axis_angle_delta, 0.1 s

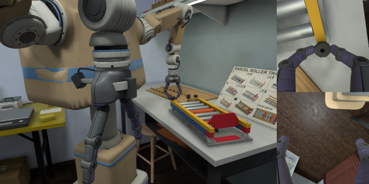R 270 -276 245, 0 0 -100, 0 100 0, 126, tips 0 -74 146, 0 74 147. L 74 584 99, 1 -1 -100, -86 -51 0, 25, tips 0 21 146, 0 -21 147. Base. Camera 455 -520 428, -48 84 -24, 87 49 -3

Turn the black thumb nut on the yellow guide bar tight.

right position: 0.0 0.0 0.0; index: 0.0 0.0 0.0
left position: 0.0 0.0 -0.1; rotation: 0.00 0.00 -1.00 27.0; gripper: 0.8; thumb: 0.0 -2.5 -1.2; index: 0.0 3.6 -1.9
base: 0.0 0.0 0.0
